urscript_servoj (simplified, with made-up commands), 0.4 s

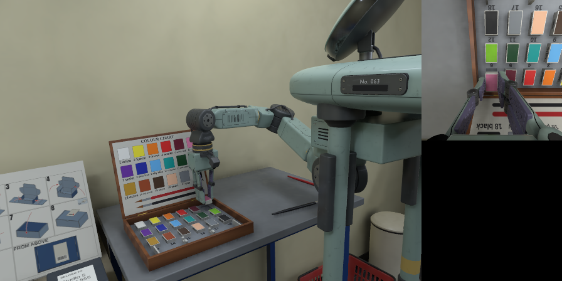R joints 14 108 -74 119 113 -95 102, 482 300 59, 0 0 -100, -11 99 0, 24. Torso joints 576. Base. Camera -354 620 422, 90 -38 -20, -40 -92 -6
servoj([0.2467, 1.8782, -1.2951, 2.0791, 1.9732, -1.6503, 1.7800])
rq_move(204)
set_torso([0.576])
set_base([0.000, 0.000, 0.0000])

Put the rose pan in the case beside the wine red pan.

servoj([0.2486, 1.8681, -1.3110, 2.0909, 1.9566, -1.6372, 1.7829])
rq_move(223)
set_base([0.000, 0.000, 0.0001])
